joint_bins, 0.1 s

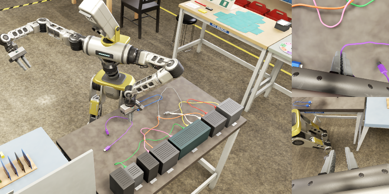R joints 78 108 -77 94 139 -94 -93, 278 -456 230, 12 69 -71, 99 -17 0, 26. L joints -55 127 29 136 77 -58 136, 305 256 64, 5 9 -99, 86 -52 0, 3. Torso joints 447. Base. Camera 1454 636 1289, -74 -19 -65, -31 95 8

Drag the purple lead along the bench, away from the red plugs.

128 128 128 128 128 128 128 60 122 130 123 127 117 134 135 0 128 128 128 128
